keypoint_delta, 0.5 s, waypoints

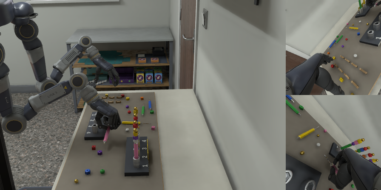R -155 643 1138, -3 98 -20, 99 1 -10, 2, tips 18 34 106, 18 58 108, 7 44 66, -9 41 59, -21 41 54. L -215 604 1592, 0 100 0, -93 0 36, 96, tips 15 12 123, 21 -106 124, 4 -106 125, -13 -107 122, -28 -104 102. Base. Camera 1462, -1 39 92, 100 3 0

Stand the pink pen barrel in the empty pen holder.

R469450529510487638502487640t500501499i500498499m500500500r500499500l500500500 L500500500 B500500500
